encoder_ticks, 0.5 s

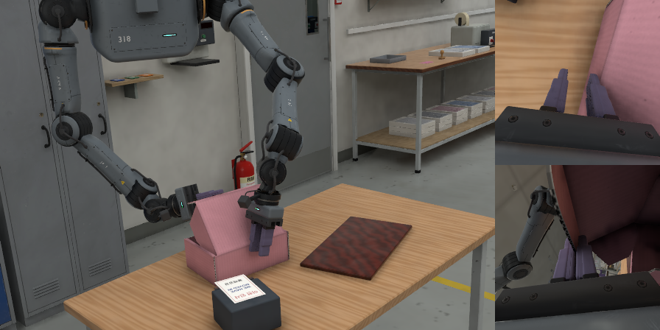R joints 2 6 -60 57 18 52 -85, 366 107 962, 60 74 30, 33 10 -94, 6. L joints 46 23 -70 51 -53 -17 -150, 533 166 858, 8 -24 -97, -94 -34 0, 30. Torso joints 636. Base. Camera 1877 -239 1502, -92 27 -28, 29 95 -6
2075,2118,1362,2696,2248,2645,1082,6,2569,2306,1248,2625,1442,1858,339,30,636,0,0,2048

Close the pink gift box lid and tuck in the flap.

2139,1998,1403,2426,2250,2884,1042,29,2567,2307,1248,2627,1443,1858,340,30,636,0,0,2048
